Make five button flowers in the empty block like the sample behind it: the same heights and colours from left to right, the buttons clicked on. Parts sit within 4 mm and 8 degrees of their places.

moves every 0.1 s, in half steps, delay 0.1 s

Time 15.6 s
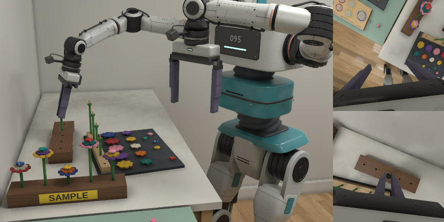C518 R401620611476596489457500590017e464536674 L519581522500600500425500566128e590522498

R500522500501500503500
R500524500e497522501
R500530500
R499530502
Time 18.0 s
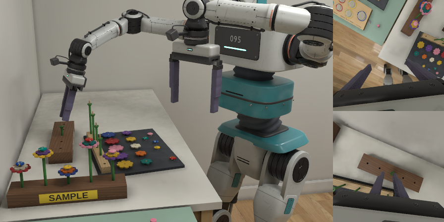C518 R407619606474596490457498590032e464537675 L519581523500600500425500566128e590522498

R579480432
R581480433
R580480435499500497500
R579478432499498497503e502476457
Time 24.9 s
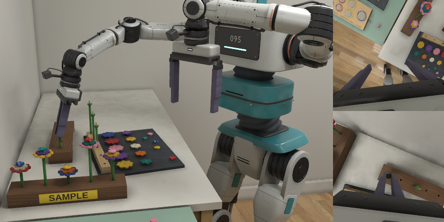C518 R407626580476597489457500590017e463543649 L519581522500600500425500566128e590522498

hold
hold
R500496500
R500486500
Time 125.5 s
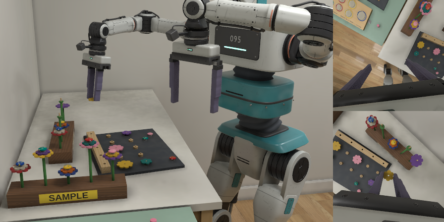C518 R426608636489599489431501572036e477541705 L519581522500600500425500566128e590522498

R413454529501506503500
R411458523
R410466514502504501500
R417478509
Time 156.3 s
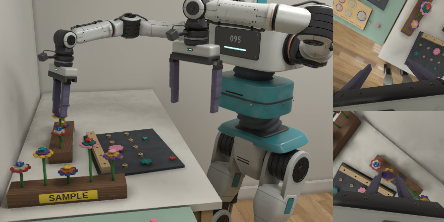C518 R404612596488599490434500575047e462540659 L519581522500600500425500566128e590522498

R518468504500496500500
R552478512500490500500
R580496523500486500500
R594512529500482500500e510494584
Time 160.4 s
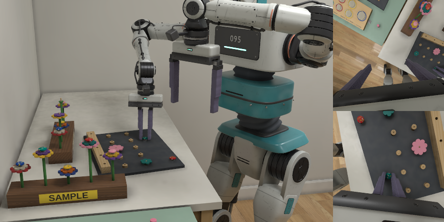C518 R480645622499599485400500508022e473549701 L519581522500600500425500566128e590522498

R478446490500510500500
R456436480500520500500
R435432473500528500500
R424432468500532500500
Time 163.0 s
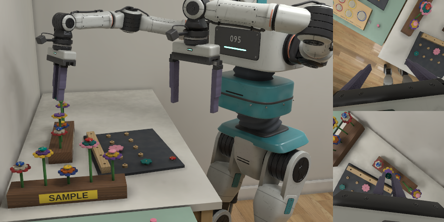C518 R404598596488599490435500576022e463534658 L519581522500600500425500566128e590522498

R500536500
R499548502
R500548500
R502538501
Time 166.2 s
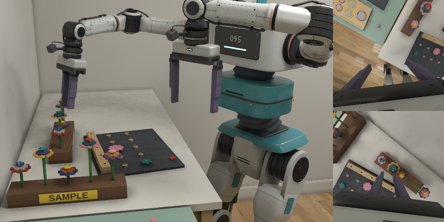C518 R414605597487599490435500576035e463536665 L519581522500600500425500566128e590522498

R605538506e508502554
R602546502498498499520e507504538
R596556495498498499500e504508521
R590564490497500501509e499518506
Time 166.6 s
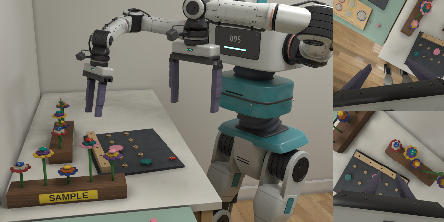C518 R437614598486598488434500575055e465537677 L519581522500600500425500566128e590522498

R576570486e496520494
R562572484497498501500
R543562488
R523544493
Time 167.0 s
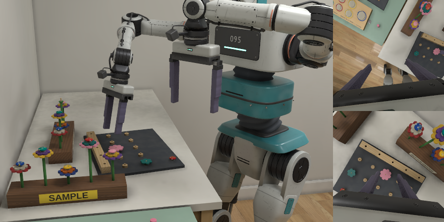C518 R452629595485598487434500575064e464541676 L519581522500600500425500566128e590522498

R508522497
R501508498500500500503
hold
hold
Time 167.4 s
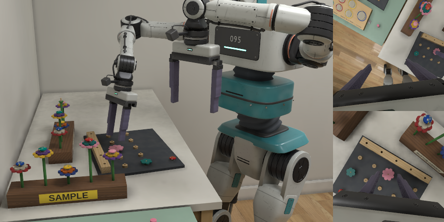C518 R454633594485598486434500575064e463543674 L519581522500600500425500566128e590522498

hold
hold
hold
hold
R500512500
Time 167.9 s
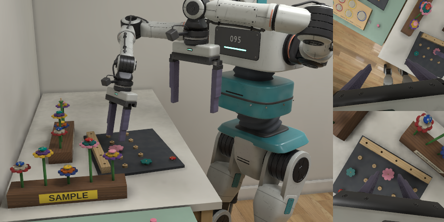C518 R454633594485598486434500575067e463543674 L519581522500600500425500566128e590522498

R500528500
R501540503
R500542500
R500536500
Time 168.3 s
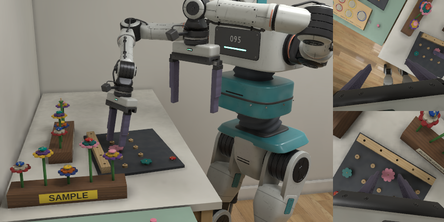C518 R454640594485598487434500575067e463546674 L519581522500600500425500566128e590522498

R500526500
R500514500
hold
hold
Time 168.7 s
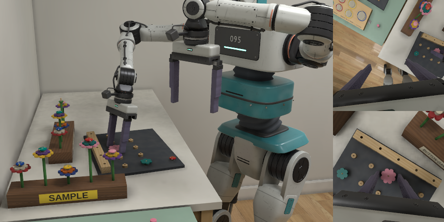C518 R454645594485598487434500575067e463548672 L519581522500600500425500566128e590522498

R500498500499500502476
hold
hold
hold
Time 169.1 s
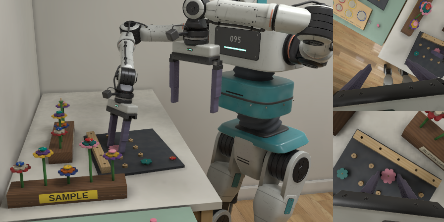C518 R454644594484598486434500575053e463548672 L519581522500600500425500566128e590522498

hold
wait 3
R500484500
R497462503
R479442517e506470527
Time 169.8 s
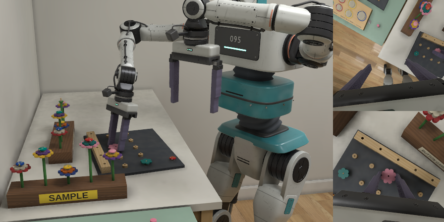C518 R454642594484598486434500575052e463548673 L519581522500600500425500566128e590522498

R462430531501504498500
R447426544501506498500
R440426550500506500500
R437426553500506500500
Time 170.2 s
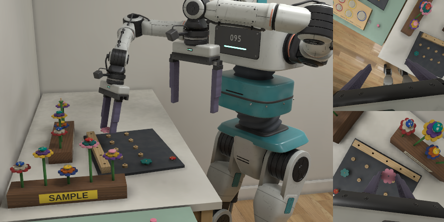C518 R445627602484598486436500577052e465542681 L519581522500600500425500566128e590521498

R437428553502506501500
R433428551502506501500
R431430550500506500500
R430430548500506500500e510480516
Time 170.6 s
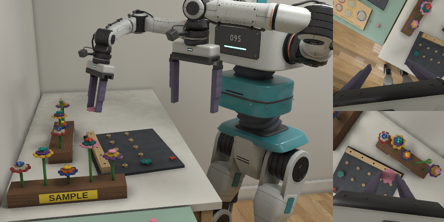C518 R431611613484598487439500580052e469539691 L519581522500600500425500566128e590521498

R427432546502506501500
R422434542502506501500
R417440537502506501500
R413450529
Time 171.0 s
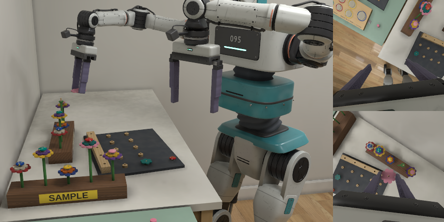C518 R417598622484598488442501582052e470536692 L519581522500600500425500566128e590522498

R415462519501504503500
R438488511
R463510505
R482512501
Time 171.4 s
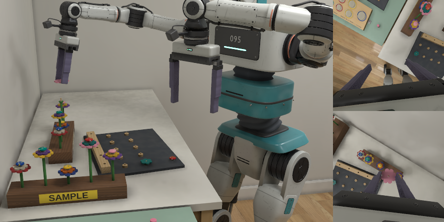C518 R399590627483598488445500583052e467533684 L519581522500600500425500566128e590522498

R494506499
R498502499
hold
hold
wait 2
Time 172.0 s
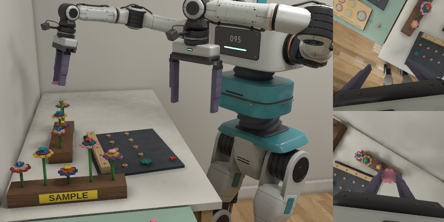C518 R398591627483598489445500583052e466534683 L519581522500600500425500566128e590522498

R502514501
R502528501
R502546501
R502556501e502514510
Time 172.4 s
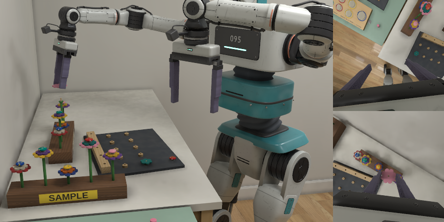C518 R398596627482598489445500583052e466535683 L519581522500600500425500566128e590522498

R502548501e501510507
R500534500e502510505
R500524500e501508503
R500520500e501508503
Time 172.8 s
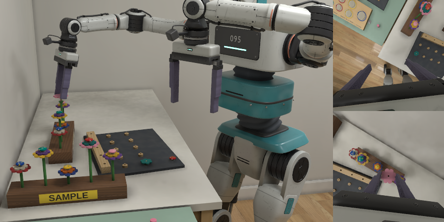C518 R398604627483598489445500583052e466538684 L519581522500600500425500566128e590522498

R500520500e500504500
R500518500
R500510500
hold
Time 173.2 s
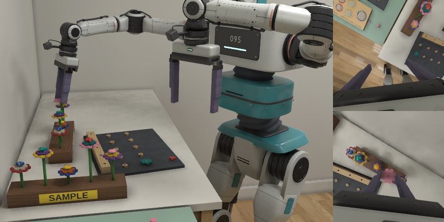C518 R398609627483598489445500583052e466539684 L519581522500600500425500566128e590522498

hold
R500500500500500500511
hold
hold
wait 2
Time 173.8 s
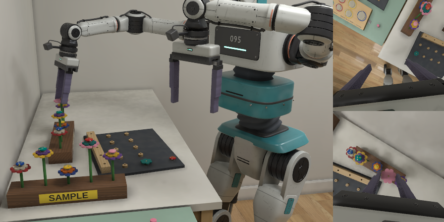C518 R398609627482598489445500583063e466539684 L519581522500600500425500566128e590522498

hold
R500498500
R500484500
R501466498
R516450490
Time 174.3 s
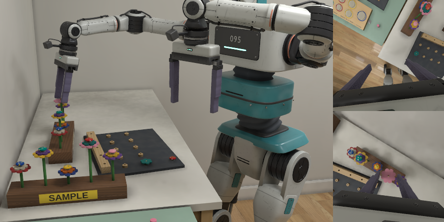C518 R398608627482598489445500583063e466539684 L519581522500600500425500566128e590522498

R535446476500496500500
R556472459501494498500
R574508448501494498497
R581530442501492498500e501500503
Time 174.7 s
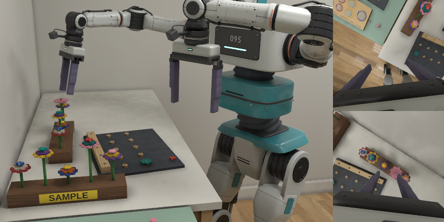C518 R407599620483598488442500582063e467536685 L519581522500600500425500566128e590522498

R581534442501492498496e498500495
R582532440501492498500e495502487
R583534443501492498500e494498480
R581534442499492497500
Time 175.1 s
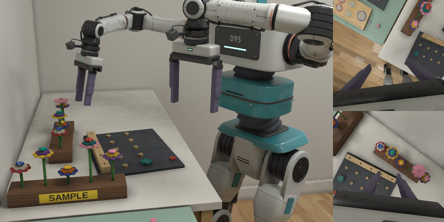C518 R425606608484598488438499578059e467536685 L519581522500600500425500566128e590522498

R582532440499492497500
R583534443502492496500
R581534442502492496497
R581532442499494497500
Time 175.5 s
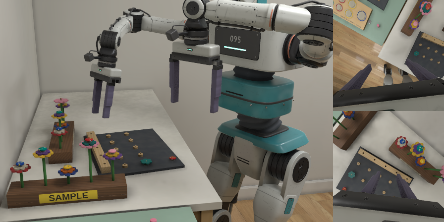C518 R443614595486598489433499575056e465536678 L519581522500600500425500566128e590522498

R581532442500494500500e492502446
R581532442501492498500e494498436
R581534442501492498497e496502430
R581534442501492498500e499508429
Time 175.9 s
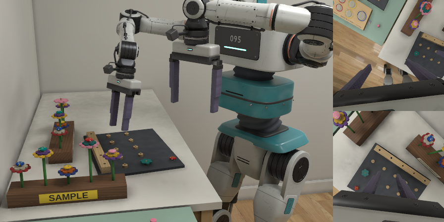C518 R461621582488599488430499571053e463537665 L519581522500600500425500566128e590522498

R581532442499492497500e502512427
R577530447499492497500e507514426
R568530452501494498500
R549530465500496500500
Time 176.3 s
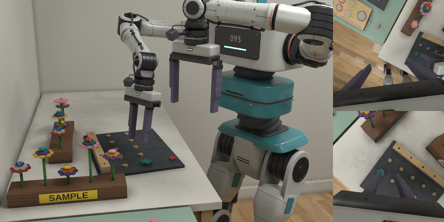C518 R478628570489599488426500567053e463539649 L519581522500600500425500566128e590522498

R527526479
R511516494498498499500
hold
R500500500
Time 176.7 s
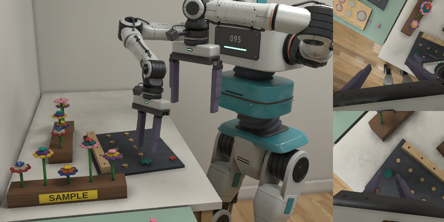C518 R484632566489599488425500566053e465542641 L519581522500600500425500566128e590522498

hold
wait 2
R500514500
R500530500
R500540500
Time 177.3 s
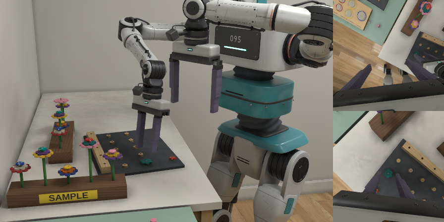C518 R484634566490599488424500566053e465543641 L519581522500600500425500566128e590522498

R499542497500500500500
R500538500
R500528500
R500514500e500498496
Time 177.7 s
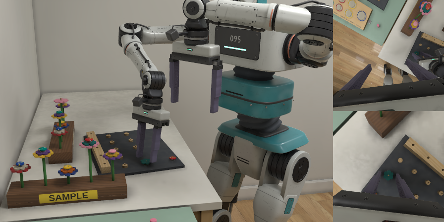C518 R484642566490599488424500566053e465548639 L519581522500600500425500566128e590522498

Re502494496
hold
R500498500500500500473
hold
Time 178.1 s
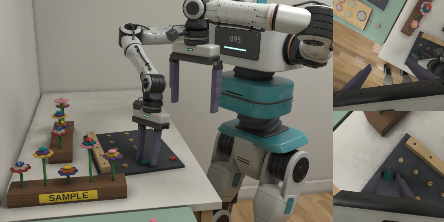C518 R484644566490599488425500566053e465548639 L519581522500600500425500566128e590522498

R500500500
hold
hold
hold
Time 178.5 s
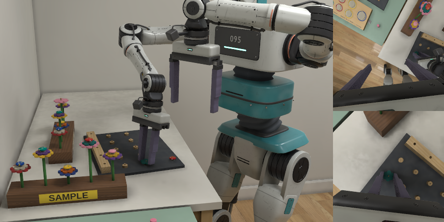C518 R484644566490599488425500566036e465548639 L519581522500600500425500566128e590522498

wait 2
R499482502
R496464505
R478450521500502500500
R457442538
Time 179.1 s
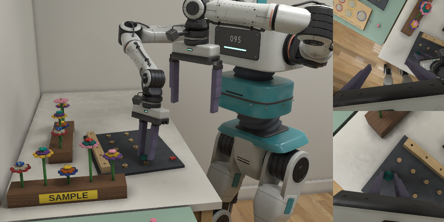C518 R483640567490599488425500566036e465546640 L519581522500600500425500566128e590522498

R439442553501504498500
R431446561e493472578
R430448563502504501500e498470582
R429450565502504501500e503476576
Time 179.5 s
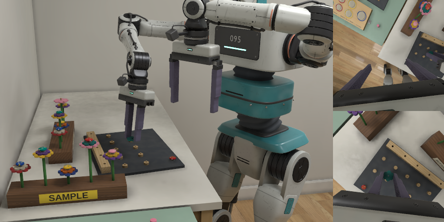C518 R469626579490599488426501567036e463540656 L519581523500600500425500566128e590522498

R427450564502504501500
R427448564500504500500
R429448565500504500500
R427448564502504501500
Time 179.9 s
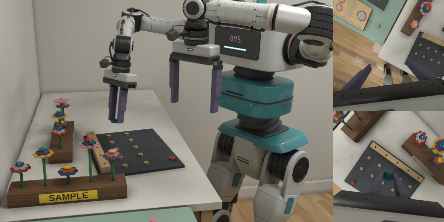C518 R453615593489599488428501570036e464536673 L519581522500600500425500566128e590522498

R428448562502504501500
R426450561502504501500e514490542
R425450560502504501500e513490534
R423450559500504500500e512490527
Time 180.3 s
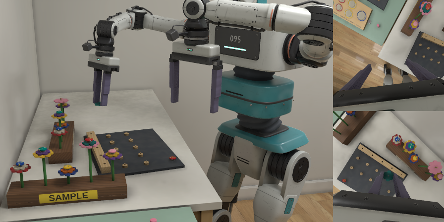C518 R439605605489599489430501571036e467535685 L519581522500600500425500566128e590522498

R422452557500504500500
R418454555502504501500
R414456549501504503500
R410458543501504503500
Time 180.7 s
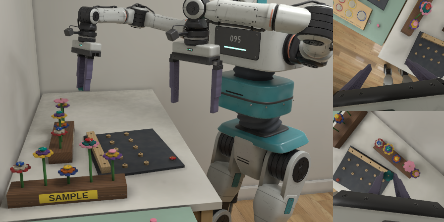C518 R420593619490599489432501573036e469533689 L519581522500600500425500566128e590522498

R409464536
R414474529502502501500
R437494518501502503500
R464514508501502503500
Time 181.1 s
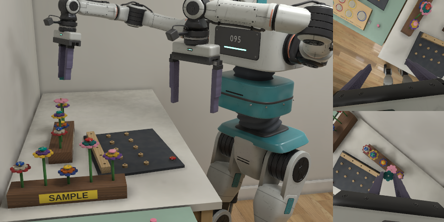C518 R403586626490599489433501575036e467532682 L519581522500600500425500566128e590522498

R482514501
R494506499
hold
hold
hold
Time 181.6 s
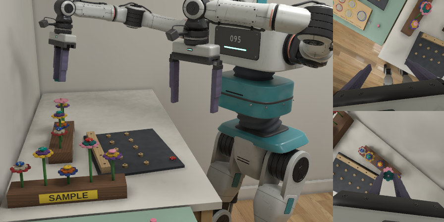C518 R398588627488599490434500575036e466532678 L519581522500600500425500566128e590522498

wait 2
R500518500
R500538500e501508507
R500560500e500514509
R501568498
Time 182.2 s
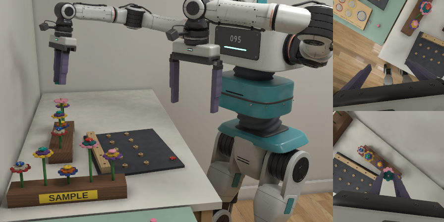C518 R398591627488599490434500575036e466533679 L519581522500600500425500566128e590522498

R500558500
R500540500
R500526500
R500520500
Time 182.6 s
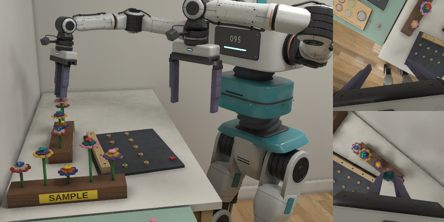C518 R398605627488599490434500575036e465537680 L519581522500600500425500566128e590522498

R500512500
hold
hold
hold
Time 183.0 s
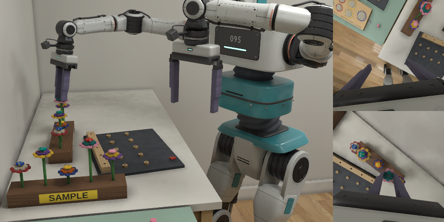C518 R398607627488599490434500575036e465539680 L519581522500600500425500566128e590522498

R500502500500500500511
hold
hold
hold
hold
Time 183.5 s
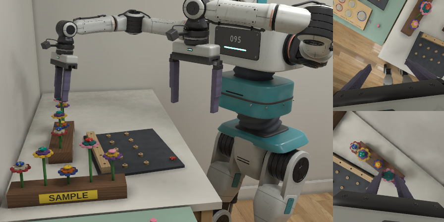C518 R398607627488599489434500575047e465539681 L519581522500600500425500566128e590522498

hold
R500492500
R500474500
R509454495
R530440487500498500500
